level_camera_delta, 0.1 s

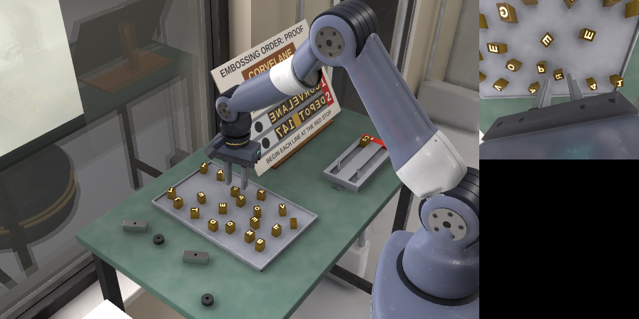R -20 826 1018, -1 100 0, -90 -1 43, 32. Base. Camera 874, -1 60 80, 100 2 0

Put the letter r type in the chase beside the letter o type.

R500513499 B500500500
